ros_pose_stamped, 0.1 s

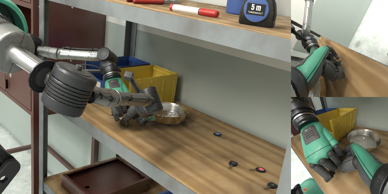R 448 -250 17, -23 63 -74, 93 36 1, 5, tips 16 33 124, 16 60 125, 7 45 63, -11 43 56, -22 42 51. L 419 -237 19, 15 -17 -97, 46 88 -9, 16, tips 17 -25 106, 17 -68 108, 6 -44 74, -10 -40 66, -21 -39 59. Camera -278 -1166 493, 63 71 -32, 77 -63 9
right_pose: {position: {x: 0.4481, y: -0.2500, z: 0.0167}, orientation: {x: -0.527, y: -0.770, z: -0.208, w: 0.293}}
right_gripper: {position: 0.0046}
right_thumb: {thumb_x: 0.0160, thumb_y: 0.0328, thumb_z: 0.1240}
right_index: {index_x: 0.0157, index_y: 0.0602, index_z: 0.1246}
right_middle: {middle_x: 0.0069, middle_y: 0.0446, middle_z: 0.0631}
right_ring: {ring_x: -0.0105, ring_y: 0.0425, ring_z: 0.0558}
right_little: {little_x: -0.0221, little_y: 0.0418, little_z: 0.0507}
left_pose: {position: {x: 0.4194, y: -0.2371, z: 0.0186}, orientation: {x: 0.232, y: 0.966, z: -0.066, w: 0.093}}
left_gripper: {position: 0.0158}
left_thumb: {thumb_x: 0.0168, thumb_y: -0.0251, thumb_z: 0.1062}
left_index: {index_x: 0.0171, index_y: -0.0684, index_z: 0.1079}
left_middle: {middle_x: 0.0061, middle_y: -0.0435, middle_z: 0.0740}
left_ring: {ring_x: -0.0097, ring_y: -0.0404, ring_z: 0.0659}
left_little: {little_x: -0.0213, little_y: -0.0392, little_z: 0.0593}

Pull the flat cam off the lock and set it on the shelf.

right_pose: {position: {x: 0.4484, y: -0.2500, z: 0.0111}, orientation: {x: -0.528, y: -0.770, z: -0.204, w: 0.295}}
right_gripper: {position: 0.0000}
right_thumb: {thumb_x: 0.0161, thumb_y: 0.0492, thumb_z: 0.1189}
right_index: {index_x: 0.0179, index_y: 0.0460, index_z: 0.1196}
right_ring: {ring_x: -0.0108, ring_y: 0.0428, ring_z: 0.0555}
right_little: {little_x: -0.0217, little_y: 0.0418, little_z: 0.0507}
left_pose: {position: {x: 0.4222, y: -0.2371, z: 0.0186}, orientation: {x: 0.232, y: 0.966, z: -0.066, w: 0.093}}
left_thumb: {thumb_x: 0.0168, thumb_y: -0.0250, thumb_z: 0.1063}
left_index: {index_x: 0.0173, index_y: -0.0681, index_z: 0.1072}
left_middle: {middle_x: 0.0061, middle_y: -0.0436, middle_z: 0.0742}
left_ring: {ring_x: -0.0097, ring_y: -0.0407, ring_z: 0.0660}
left_little: {little_x: -0.0214, little_y: -0.0385, little_z: 0.0594}
